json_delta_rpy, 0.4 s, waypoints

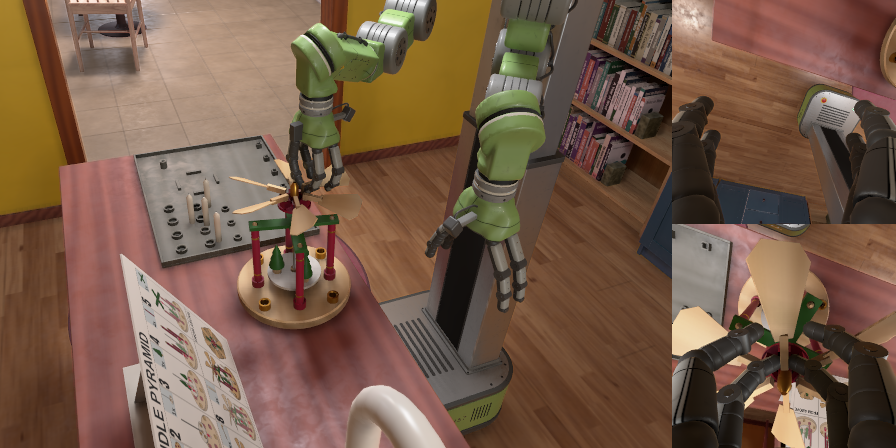R 474 157 258, 3 1 -100, -33 94 0, 36, tips 18 -26 147, 18 26 147, -18 10 147, -18 -10 147. L 334 498 278, 0 1 -100, 27 -96 0, 126, tips 18 74 147, 18 -74 147, -18 -74 147, -18 74 147. Base. Camera 810 1034 879, -32 -72 -61, -93 38 4

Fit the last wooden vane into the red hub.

{"right": {"position": {"x": 0.8, "y": 0.4, "z": 7.1}, "rotation": {"roll": -1.7, "pitch": 4.4, "yaw": -0.4}, "grip": 0.18, "thumb": {"thumb_x": 0.0, "thumb_y": 7.4, "thumb_z": 0.0}, "index": {"index_x": 0.0, "index_y": -7.0, "index_z": 0.0}, "middle": {"middle_x": 0.0, "middle_y": -1.0, "middle_z": 0.1}, "ring": {"ring_x": 0.0, "ring_y": 0.9, "ring_z": 0.0}}, "left": {"position": {"x": -0.1, "y": 0.0, "z": 0.2}}, "base": {"forward": 0.0, "left": 0.1, "turn_left": 0.0}}
